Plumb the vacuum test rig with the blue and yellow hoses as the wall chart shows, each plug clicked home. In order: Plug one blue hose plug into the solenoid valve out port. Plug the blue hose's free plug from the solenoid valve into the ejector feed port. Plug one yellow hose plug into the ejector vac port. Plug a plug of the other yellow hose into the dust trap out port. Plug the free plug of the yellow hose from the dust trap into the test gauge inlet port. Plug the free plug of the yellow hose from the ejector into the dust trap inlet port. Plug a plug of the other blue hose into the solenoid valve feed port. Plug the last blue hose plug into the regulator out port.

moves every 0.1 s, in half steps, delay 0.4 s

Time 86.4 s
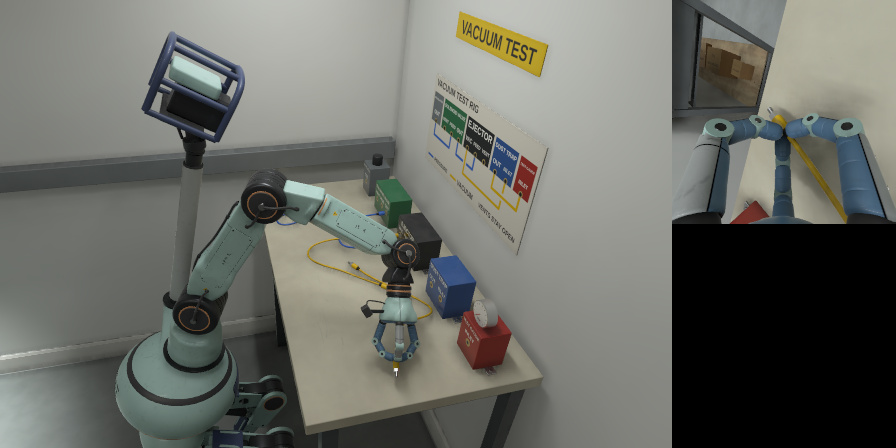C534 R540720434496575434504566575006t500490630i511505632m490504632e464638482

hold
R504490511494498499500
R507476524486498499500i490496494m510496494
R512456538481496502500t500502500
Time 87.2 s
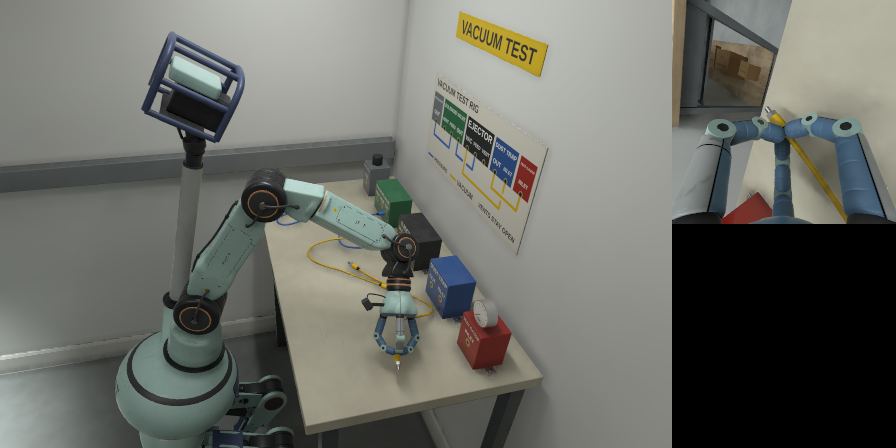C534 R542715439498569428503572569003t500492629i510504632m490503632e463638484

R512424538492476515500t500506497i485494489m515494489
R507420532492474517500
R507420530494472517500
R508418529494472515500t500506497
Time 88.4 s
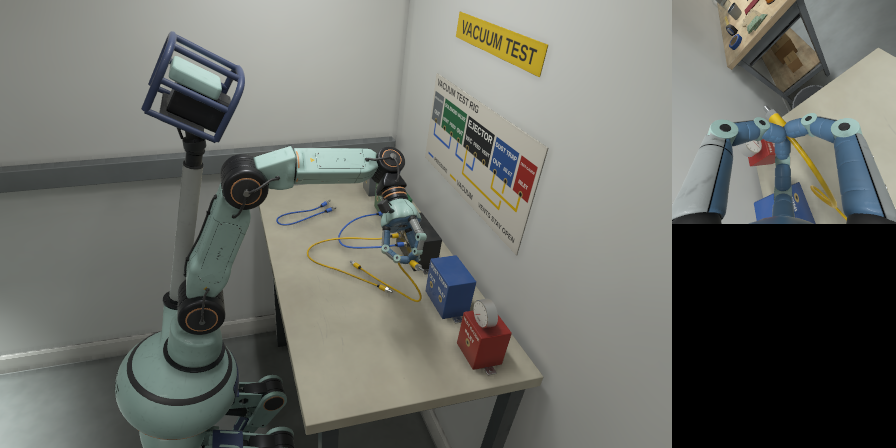C534 R547661460523555420451578539002t500494629i510504633m490504633e449631487

R485416484490478506500
R483416477493480504500
R478420470493480504500
R477424466495484503500
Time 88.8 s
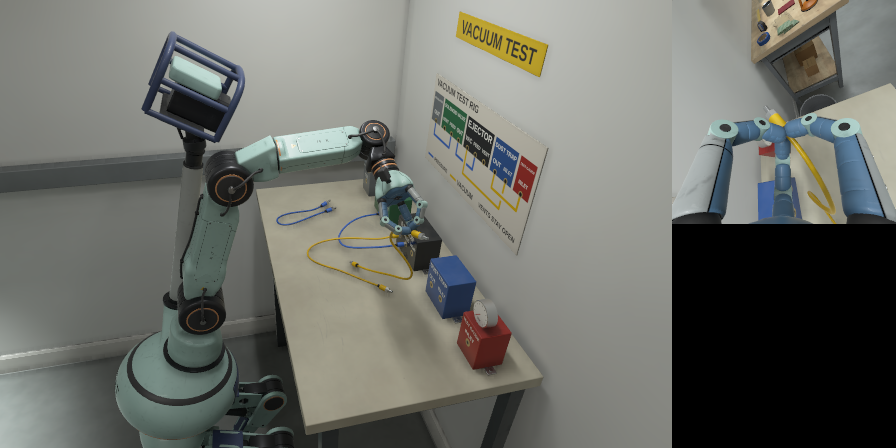C534 R544642460536550421440577521002t500494629i510504633m490504633e440629485

R478428464495488503500
R484448472498490501500
R490466483498494500500
R494484492
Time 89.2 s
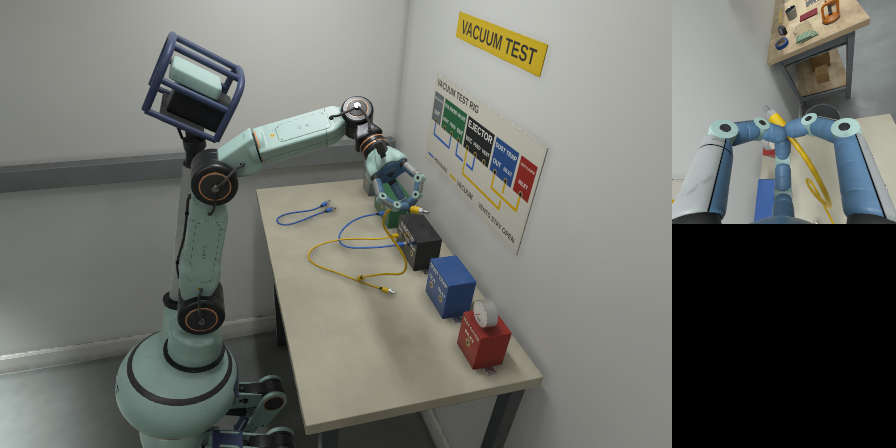C534 R540624454545548425435575509002t500494629i510504633m490504633e433627483

hold
hold
hold
hold
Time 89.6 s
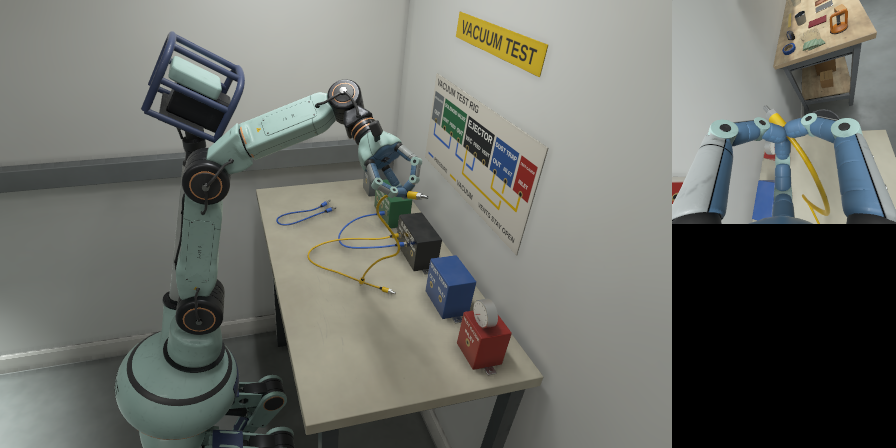C534 R538616450549547426434575504002t500494629i510504633m490504634e431627483

hold
hold
hold
hold
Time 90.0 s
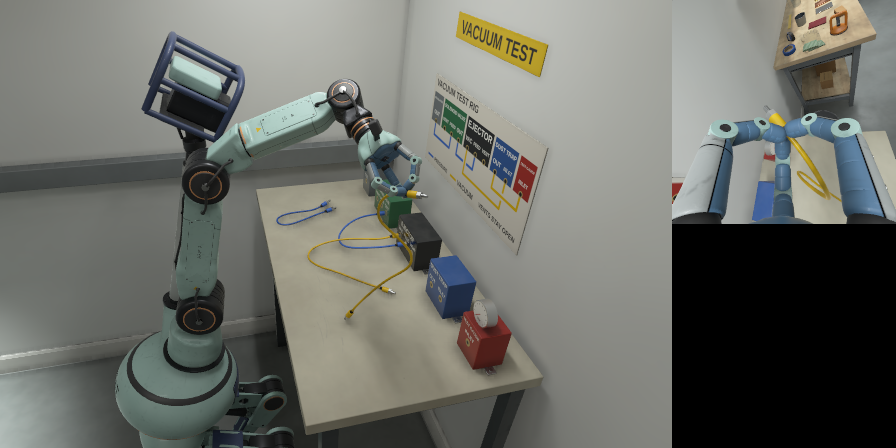C534 R538616450549547426434575504002t500494629i510504633m490504634e431626483

hold
hold
hold
hold
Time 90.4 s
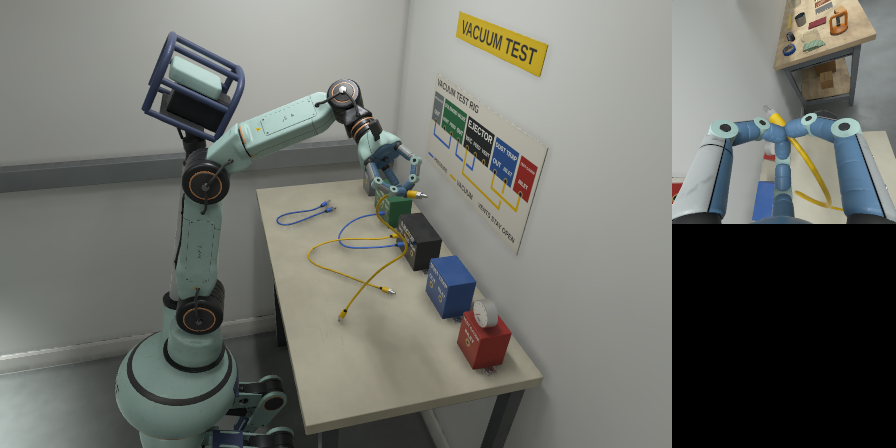C534 R538616450549547426434575504002t500494629i510504633m490504634e431626483

hold
hold
hold
hold
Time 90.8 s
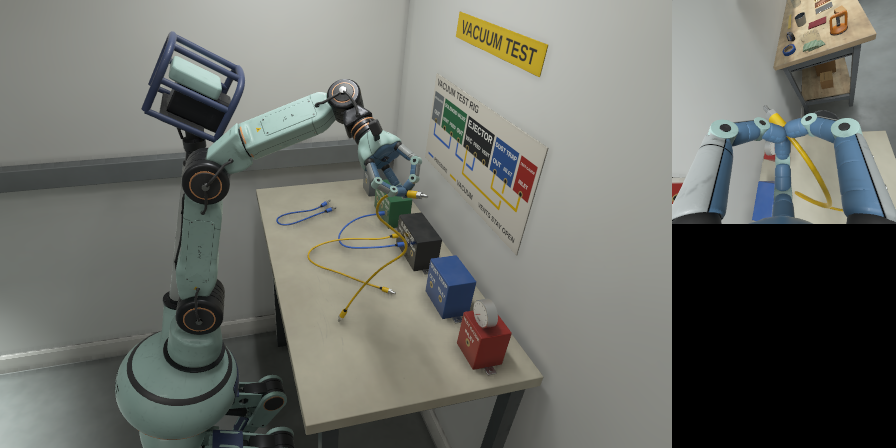C534 R538616450549547426434575504002t500494629i510504633m490504634e431626483

hold
hold
hold
hold
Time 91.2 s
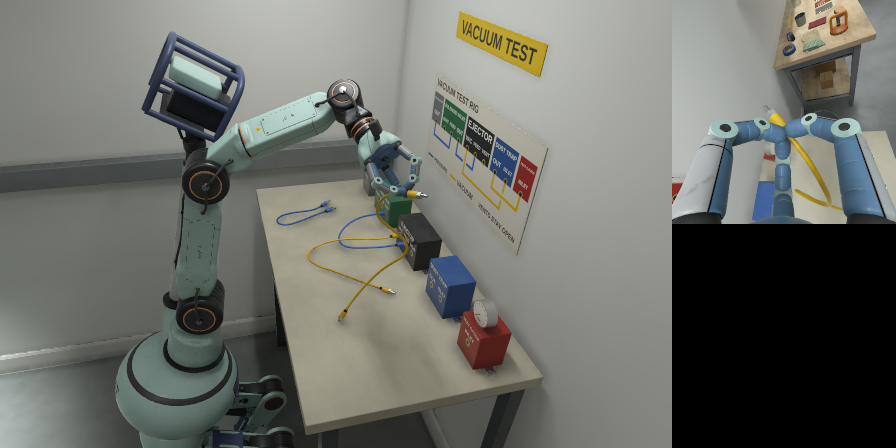C534 R538616450549547426434575504002t500494629i510504633m490504634e431626483

hold
hold
hold
hold
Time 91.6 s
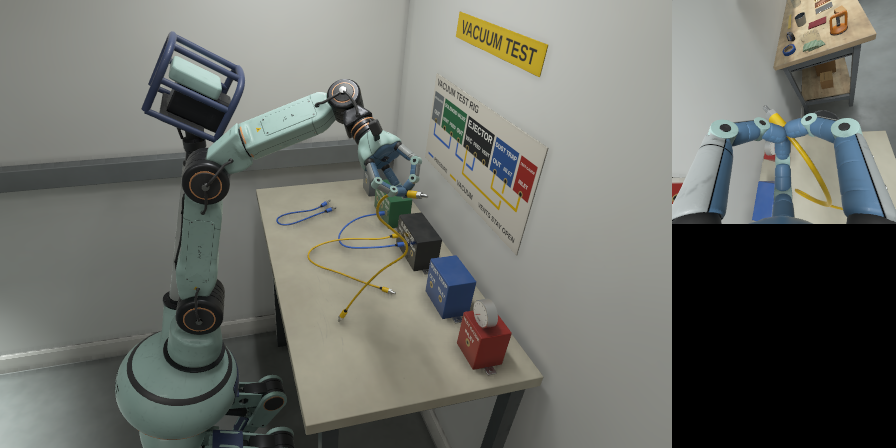C534 R538616450549547426434575504002t500494629i510504633m490504634e431626483

hold
hold
hold
hold
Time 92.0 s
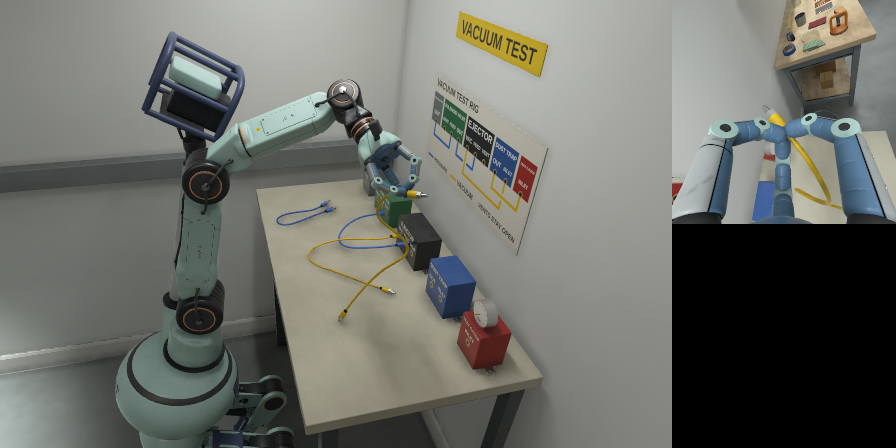C534 R538616450549547426434575504002t500494629i510504633m490504634e431626483

hold
R514488493497502497500
R528476484493504494500
R542466477490504491500
R551462469488504491500
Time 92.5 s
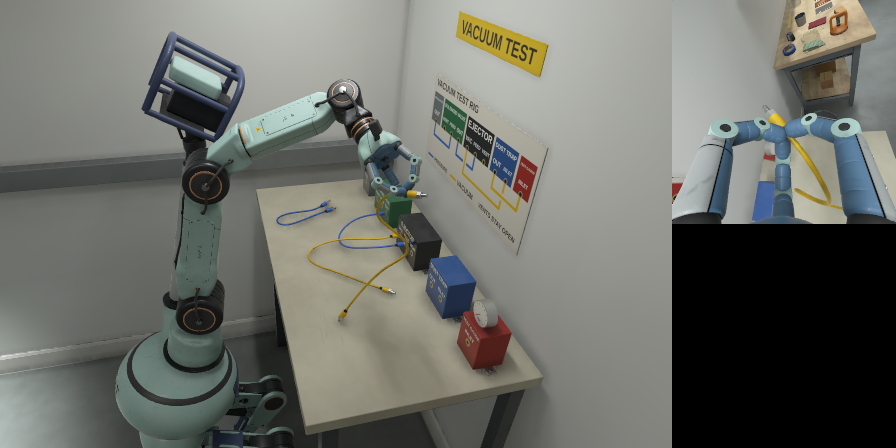C534 R538616450549547426434575504002t500494629i510504633m490504634e431626483

R549488467495502495500
R539522468502498500500
R513550480509494506500
R489570493516492510500
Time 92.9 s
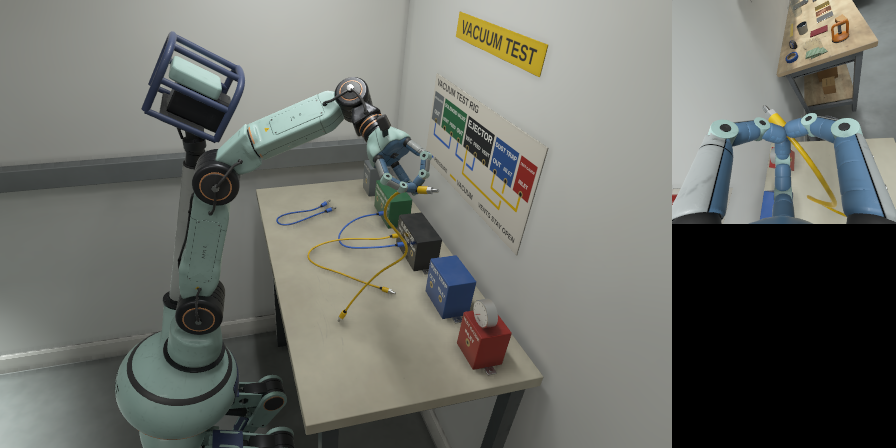C534 R545610446549540422438578502002t500494629i510504633m490504634e442629485

R476576507516492510500
R471574511515490508500
R465572518513490505500
R458570523511490505500
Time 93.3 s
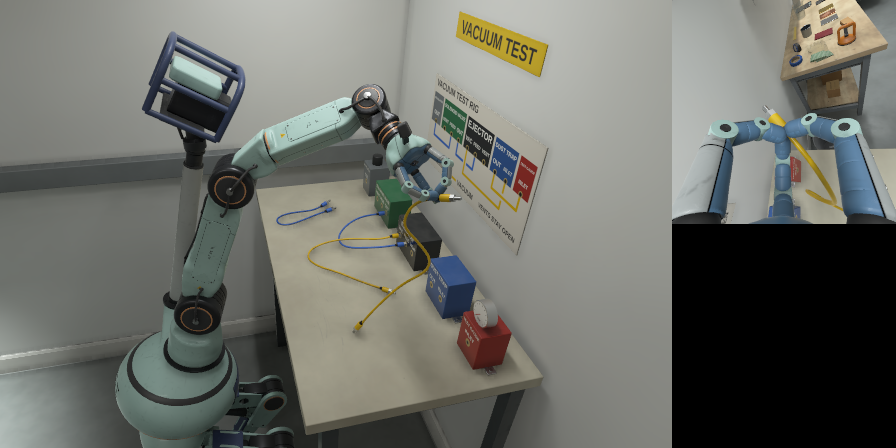C534 R551617440549544425436577503002t500494629i510504633m490504634e441629484

R456564530512490503500
R453560534512488503500
R450556537510488502500
R448554537508488502500
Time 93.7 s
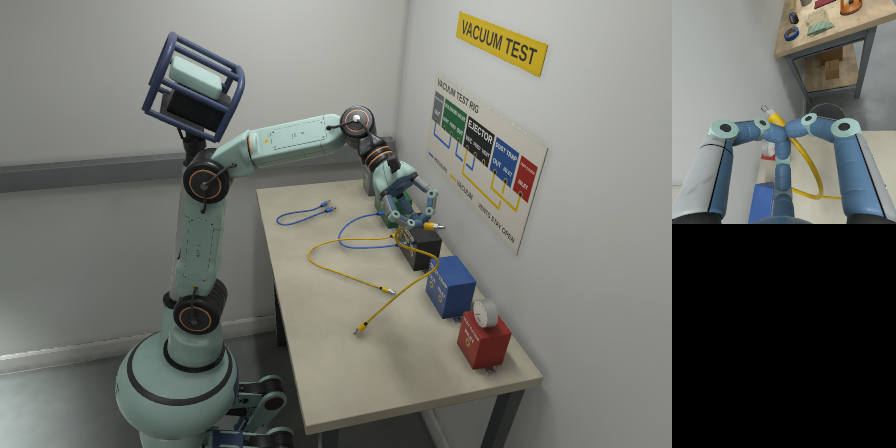C534 R544633443552553433432573506002t500494629i510504633m490504634e427626484

R449550539508486502500
R452544538508486502500
R465532527506490501500
R479520518504494501500
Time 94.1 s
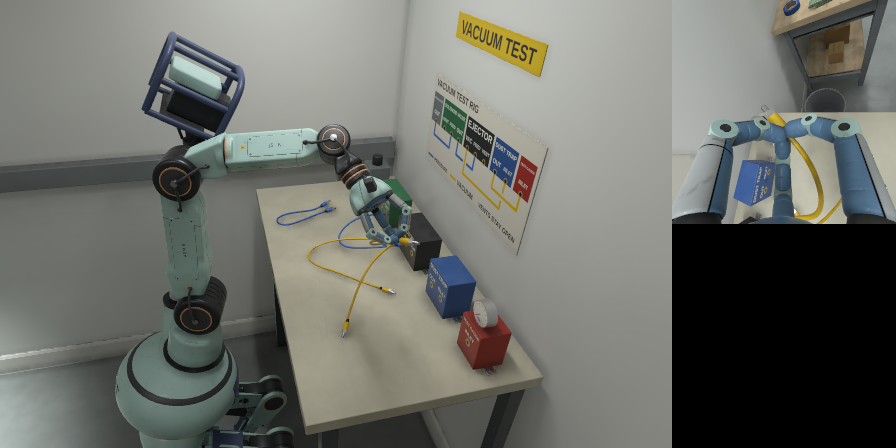C534 R534647451557558442431572504002t500494629i510504633m490504634e411625483

R492510508
hold
hold
hold
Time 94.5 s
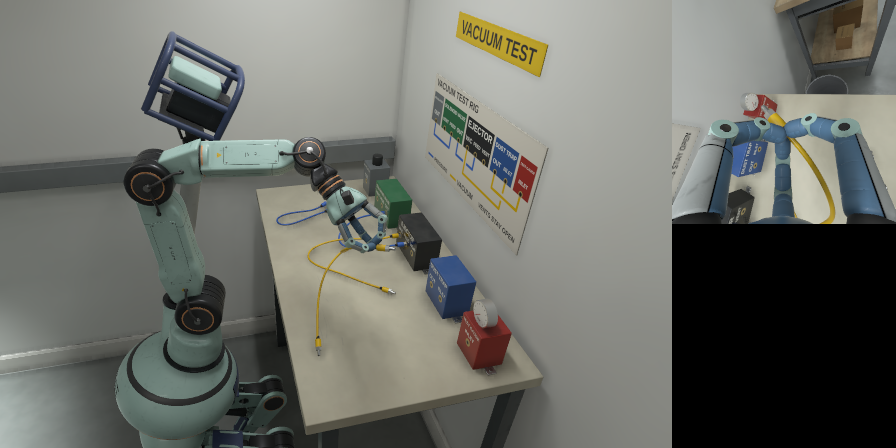C534 R525655458562560449431572501002t500494629i510504633m490504634e400627480

hold
hold
hold
hold
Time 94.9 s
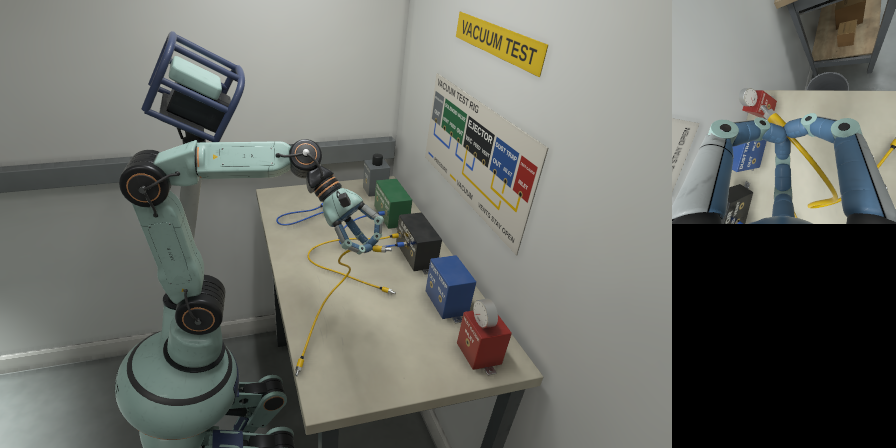C534 R524656459562561450430572501002t500494629i510504633m490504634e400627480

hold
R513498515499498504500
R527498533501496506500
R543498551502494509500
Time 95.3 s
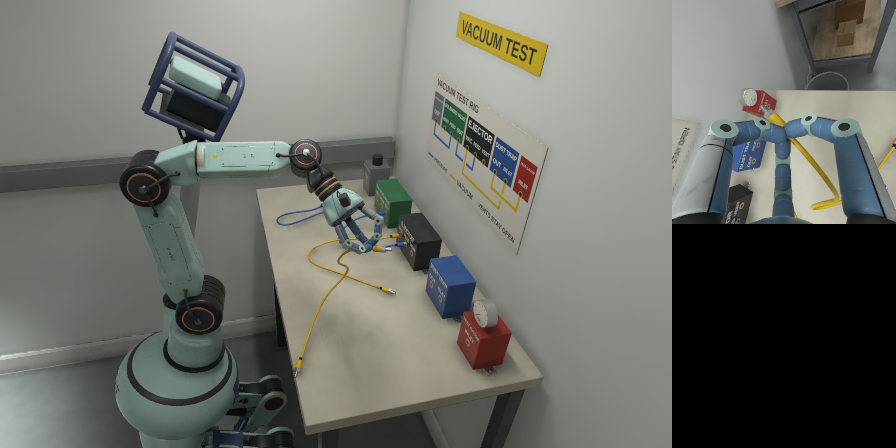C534 R524656459562561450430572501002t500494629i510504633m490504634e400627480

R554500564500490510500
R559504570500488510500
R559510570500486508500
R558520567501482506500
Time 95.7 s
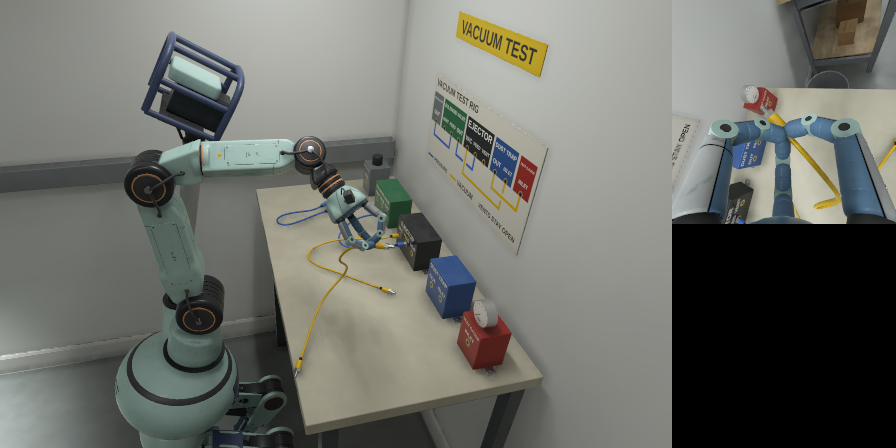C534 R528656464561563452428569500002t500494629i510504633m491504634e407626478

R555530563499482506500
R552542558499478504500
R549554553498476501500
R541564543498476500500
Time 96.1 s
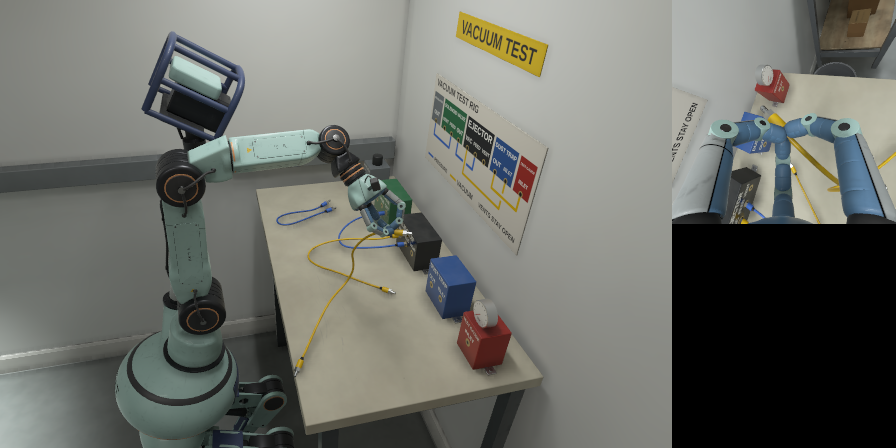C534 R541657479560567457423564493002t500494629i510504633m491504634e423625479

R533574535498474501500
R523584524498476501500
R514590518498478501500
R508590510499480504500
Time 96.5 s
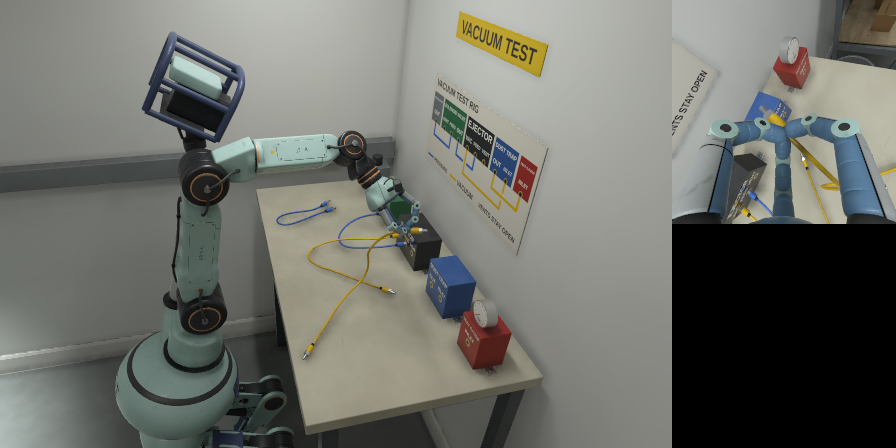C534 R552668492564568466424561479002t500494629i510504633m491504633e432627482

R503592505499482504500
R501594502500484502500
R498592501500488502500
R498588500500490502500
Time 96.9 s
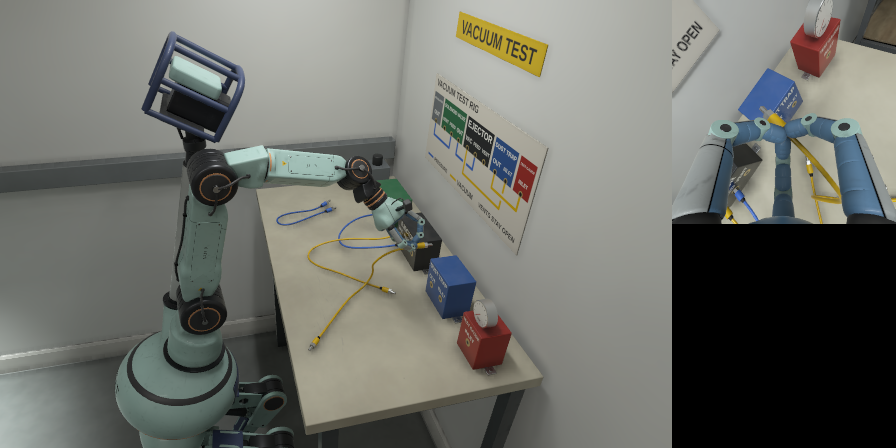C534 R557686497568569475428559465002t500494629i510504633m491504633e435627483

R499582498
R498560500502496500500
R498536500
R498516500
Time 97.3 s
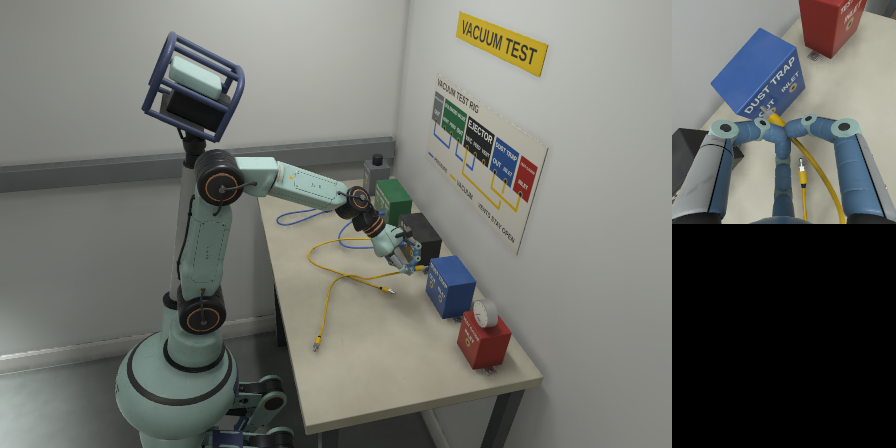C534 R558707498569570482431557457002t500494629i510504633m491504633e439628485

hold
hold
R500500500
hold
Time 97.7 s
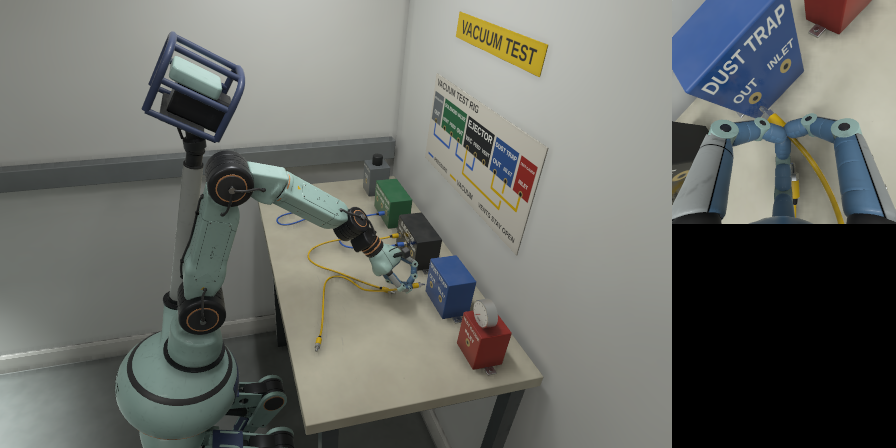C534 R557718498569570484432557455002t500494629i510504633m491504633e443629486

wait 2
R508498502500502498500
R516496502500504498500
R518496502499504498500
R514498503499504498500
R512500503
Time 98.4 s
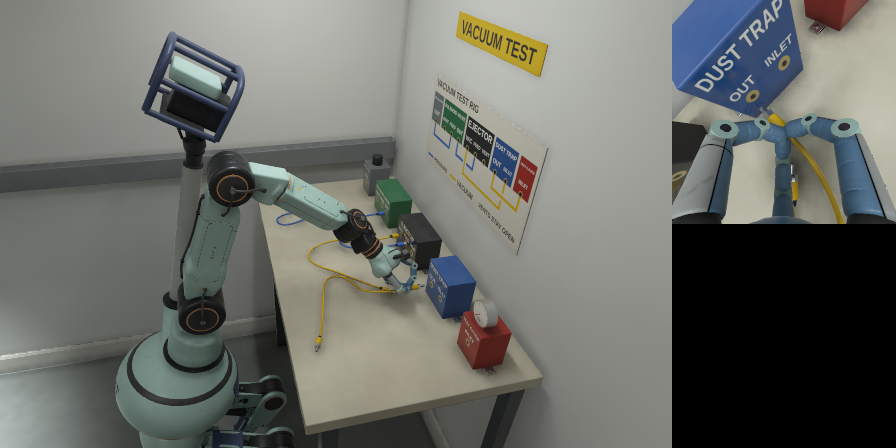C534 R558718498570570484432558456002t500494629i510504633m491504633e443630486

R510500502
R510500502
R508498502
hold
